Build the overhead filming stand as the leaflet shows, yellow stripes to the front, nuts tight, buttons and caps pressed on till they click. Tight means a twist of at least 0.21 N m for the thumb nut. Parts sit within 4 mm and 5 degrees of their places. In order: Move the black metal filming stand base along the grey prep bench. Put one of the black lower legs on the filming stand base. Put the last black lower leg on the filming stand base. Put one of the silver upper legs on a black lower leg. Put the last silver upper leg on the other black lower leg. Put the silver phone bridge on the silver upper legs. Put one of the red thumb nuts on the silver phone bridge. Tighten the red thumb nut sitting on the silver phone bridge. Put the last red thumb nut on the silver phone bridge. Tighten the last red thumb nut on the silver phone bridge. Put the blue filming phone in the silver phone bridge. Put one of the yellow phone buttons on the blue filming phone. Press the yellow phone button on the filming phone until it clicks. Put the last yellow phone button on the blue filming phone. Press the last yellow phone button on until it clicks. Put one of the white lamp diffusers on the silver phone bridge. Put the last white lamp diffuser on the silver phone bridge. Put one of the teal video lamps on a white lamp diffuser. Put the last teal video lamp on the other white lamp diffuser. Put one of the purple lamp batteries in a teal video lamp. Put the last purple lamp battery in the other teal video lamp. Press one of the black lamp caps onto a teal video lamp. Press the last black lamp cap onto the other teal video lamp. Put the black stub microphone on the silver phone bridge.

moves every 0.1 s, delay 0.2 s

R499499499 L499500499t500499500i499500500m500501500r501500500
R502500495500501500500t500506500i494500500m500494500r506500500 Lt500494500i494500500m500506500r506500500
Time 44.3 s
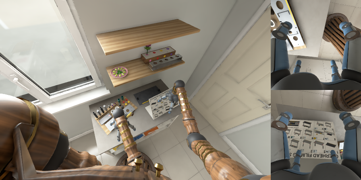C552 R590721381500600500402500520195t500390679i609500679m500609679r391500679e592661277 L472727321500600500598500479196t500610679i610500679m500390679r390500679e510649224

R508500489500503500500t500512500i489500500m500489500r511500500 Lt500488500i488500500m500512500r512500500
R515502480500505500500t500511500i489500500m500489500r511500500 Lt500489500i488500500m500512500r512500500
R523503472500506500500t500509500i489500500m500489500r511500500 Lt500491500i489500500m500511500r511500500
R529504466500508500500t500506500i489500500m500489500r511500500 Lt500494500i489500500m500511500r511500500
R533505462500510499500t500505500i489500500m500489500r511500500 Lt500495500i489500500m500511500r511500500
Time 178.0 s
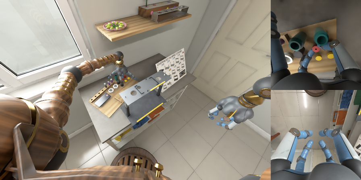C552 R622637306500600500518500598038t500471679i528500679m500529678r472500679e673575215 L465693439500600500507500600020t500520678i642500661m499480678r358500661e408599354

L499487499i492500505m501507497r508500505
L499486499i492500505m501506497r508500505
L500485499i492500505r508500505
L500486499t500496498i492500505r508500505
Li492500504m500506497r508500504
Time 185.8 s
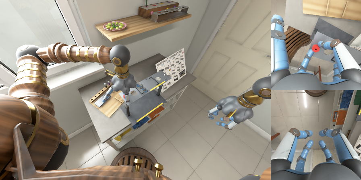C552 R622637306500600500518500598038t500471679i528500679m500529678r472500679e673575216 L486625336500600500472500596028t500524679i631500670m500477679r370500669e383565349

Li511500491r489500492
L498499499i508500493r493500494
L498493499r496500496
L499486499i503500498r499500499
L499484499
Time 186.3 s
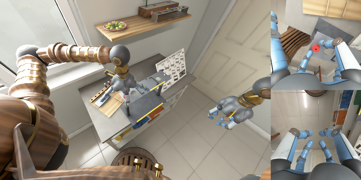C552 R622637306500600500518500598038t500471679i528500679m500529678r472500679e673575216 L486625336500600500472500596040t500529679i644500659m500470679r356500660e383565349

Re500501503 L499485499r497500497e500489500
L498490499r496500496
Lr496500496
Lr497500497
hold
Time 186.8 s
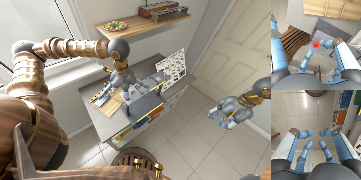C552 R622637306500600500518500598038t500471679i528500679m500529678r472500679e673575216 L486618336500600500472500596040t500529679i646500658m500470679r359500662e383560349

L499500499
Lr497500497
Lr497500497
L499500499r497500497
Lr497500497
L499500499
Lr495500496
hold
Lt500504502i499500501m500496501r496500497
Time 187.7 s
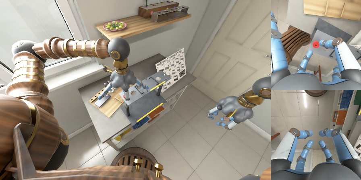C552 R622637306500600500518500598038t500471679i528500679m500529678r472500679e673575216 L486619336500600500472500596040t500529679i646500658m500470679r363500665e384561349

Lt500524507i490500507m500477506r506500504
Lt500547507i478500515m500449506r519500512
Lt500562502i470500518m500432500r527500515
Lt500554494i474500513m500442494r523500511
Lt500535492
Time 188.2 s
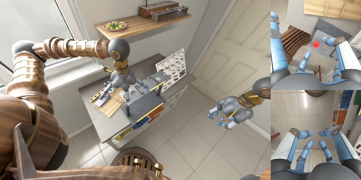C552 R622637306500600500518500598038t500471679i528500679m500529678r472500679e673575216 L486619336500600500472500596108t500564687i631500669m500437686r371500670e384561349

Lr506500502
hold
hold
hold
hold
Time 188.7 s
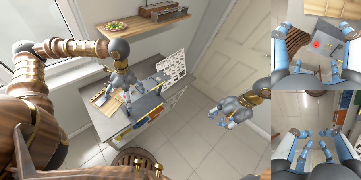C552 R622637306500600500518500598038t500471679i528500679m500529678r472500679e673575216 L486619336500600500472500596196t500610679i610500678m500391679r390500679e384561349

L499500499500480500500t500492500i493500500m500505499r506500500
L499500499500460500500t500487500i488500500m500511499r512500500e498490499
L499499499500453500500t500488500i488500500m500511500r512500500
L499499499500453500500t500492500i488500500m500512500r512500500
L499499499500453499500t500495500i488500500m500512500r512500500e498488497
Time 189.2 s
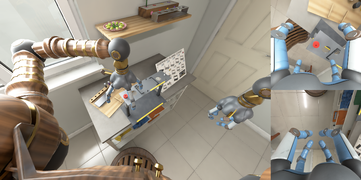C552 R622637306500600500518500598038t500471679i528500679m500529678r472500679e673575216 L486619336500600500438500578181t500600679i600500679m500399679r399500679e383557348

L498499499500453499500t500496500i488500500m500512500r512500500
L498499499500453500500t500495500i488500500m500512500r512500500
L499500499500453500500t500493500i488500500m500512500r512500500
L499500499500453500500t500492500i488500500m500512500r512500500e500488499
L499499499500453500500t500491500i488500500m500512500r512500500
